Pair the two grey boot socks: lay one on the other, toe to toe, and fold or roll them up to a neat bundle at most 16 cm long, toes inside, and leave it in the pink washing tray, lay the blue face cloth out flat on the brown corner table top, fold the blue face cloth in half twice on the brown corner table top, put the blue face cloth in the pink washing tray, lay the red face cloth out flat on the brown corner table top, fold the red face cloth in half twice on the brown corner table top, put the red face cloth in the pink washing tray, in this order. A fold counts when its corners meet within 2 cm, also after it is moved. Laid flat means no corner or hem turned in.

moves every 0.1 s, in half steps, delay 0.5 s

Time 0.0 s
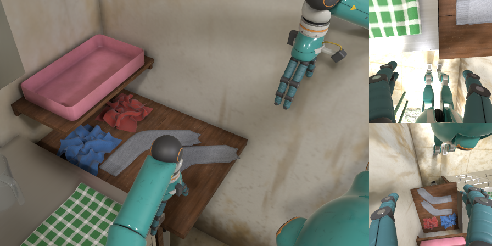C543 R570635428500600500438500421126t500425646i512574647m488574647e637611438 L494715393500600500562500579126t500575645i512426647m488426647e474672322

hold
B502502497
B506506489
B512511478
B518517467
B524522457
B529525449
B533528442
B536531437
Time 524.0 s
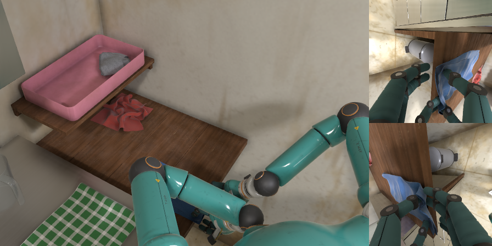C543 R531756431444577531563564455000t500480644i512494644m488493644e620669436 L520759410451576542435436541025t500535646i512492647m488493647e480686399

Lt500495500i500502500m500502500
Lt500495500
Lt500496500i500501500m500501500
Lt500500499i500501500m500501500
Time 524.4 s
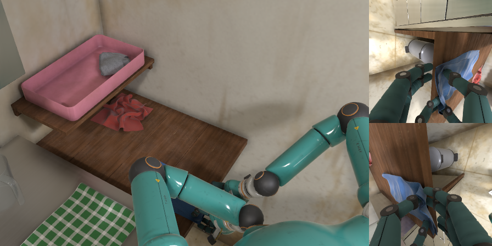C543 R531756431444577531563564455000t500480644i512494644m488493644e620669436 L520759410451576542435436541020t500535646i512498647m488497647e480686399

Lt500493498i500504498m500504498
L500498500t500487497i500507497m500507497
L498496501t500483496i500510495m500510495
L496494502t500502501i500497502m500497502
L496494502t500498500i500498501m500499501
L497492504t500493499i500501499m500502499
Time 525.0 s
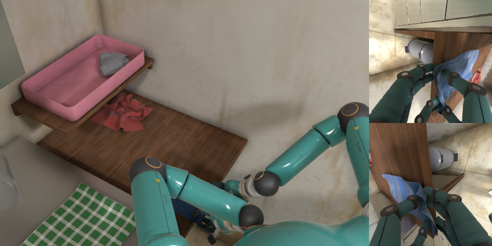C543 R531756431444577531563564455000t500480644i512494644m488493644e620669436 L520759410451576543435436540015t500533645i512501646m488500646e480686399

L497490504t500486496i500507495m500508495
L496492502i500507496m500507496
Lt500490497
hold
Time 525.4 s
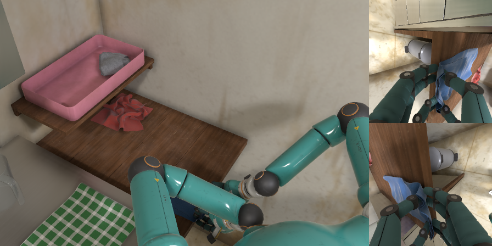C543 R531756431444577531563564455000t500480644i512494644m488493644e620669436 L520757411451576542435436541004t500526644i512505644m488505644e480686399

hold
R504482500497494495500 L504482498495500496500
R510462501493490490500 L508462498493498490500
R514446501490488490500e499406485 L511446499492496489500e483456498
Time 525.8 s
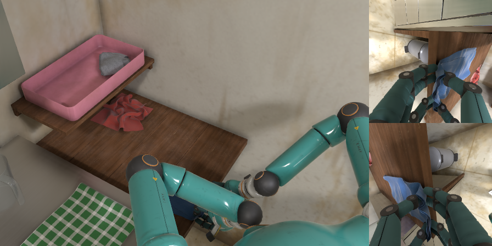C543 R531756431444577531563564455000t500480644i512494644m488493644e620669436 L519756411451576542435436541000t500522644i512505644m488506644e479684399

R516442500488488486500 L512442498490498485500e486434499
R517436502489494483500 L514436501489498483500e481432494
R517438502490498481500 L514436501489498483500e475452491
R515440503490500481500e473398453 L515440503489500483500e474464489
R514446504489500483500e488428461 L513446502491500482500
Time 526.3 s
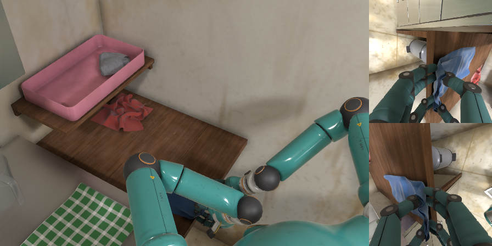C543 R532752432446579528566561456000t500480644i512494644m488493644e621662435 L520752411454579540432439542000t500521644i512505644m488506644e476681399

R511456503491500487500e507468480 L511456503493500488500
R510470501494500489500e520496496 L508468502495500491500
R508488498494500494500 L505486502
L501494502499500498500
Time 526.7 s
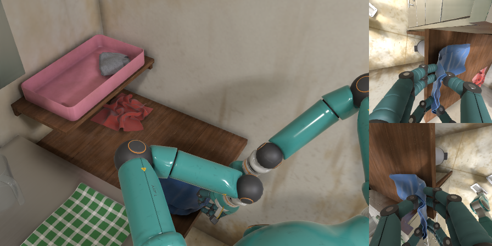C543 R535738432454587518575549456000t500480644i512494644m488493644e617636428 L523738411463587533425451545000t500521644i512505644m488506644e472669398

hold
hold
hold
hold
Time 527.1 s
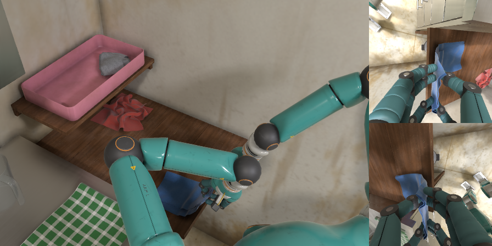C543 R538728433463592512579538452000t500480644i512494644m488493644e618628423 L526728411473592527421462548000t500521644i512505644m488506644e468663395

R482502509497496495500 L486502508496498497500
R465502519494494489500 L469502514494494492500
R449504523492492486500 L455504522492492489500
R442504527491490487500 L450506525491490487500
R442510527492492489500 L450512525491490487500
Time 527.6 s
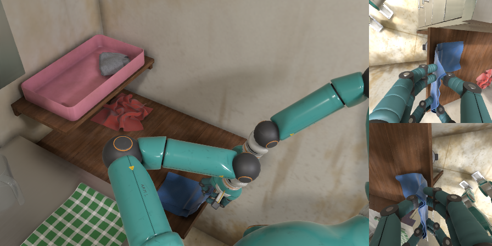C543 R538728432463592512579538452000t500480644i512494644m488493644e618628423 L526728411473592527421463548000t500521644i512505644m488506644e467663395

R445518525493494490500 L451518524493494490500
R446526522494494492500 L453526523494496492500
R447532524494494494500 L455532522494496494500
R449534523494496494500 L454534520494496494500
